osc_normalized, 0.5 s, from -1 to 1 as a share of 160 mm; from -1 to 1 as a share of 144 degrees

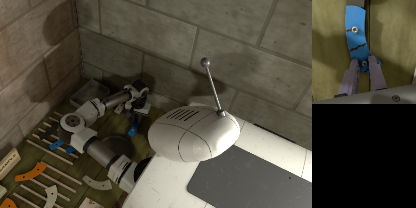R 525 -383 30, 2 1 -100, 97 25 2, 17. Base. Camera 83 434 1237, 26 -60 -76, -87 -49 9

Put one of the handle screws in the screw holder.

[0.000, 0.000, 0.000, 0.000, 0.000, 0.000, 0.99, 0.000, 0.000, 0.000]
